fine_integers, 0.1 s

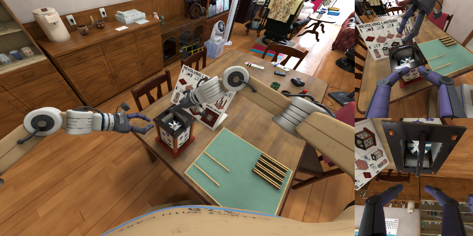R 532 -81 1047, 52 40 -76, -63 78 -2, 46, tips 0 -32 146, 0 31 146. L 443 52 1053, 28 -78 -56, -94 -34 0, 16, tips 0 17 146, 0 -16 147. Base. Head -9 51. Camera 92 -12 1506, 62 -10 -78, -16 -99 0
53168,-8052,104686,-8242,23033,2748,4602,0,-3180,14591,0,3082,14650,44283,5153,105312,19556,-13674,10344,1601,0,1660,14617,0,-1601,14660,0,0,0,-1576,8909

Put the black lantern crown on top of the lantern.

54774,-8832,109048,-8391,22471,2278,4947,0,-3354,14595,0,3271,14655,44321,5187,105287,19563,-13676,10341,1634,0,1740,14533,0,-1594,14664,0,2,-1,-1588,8918
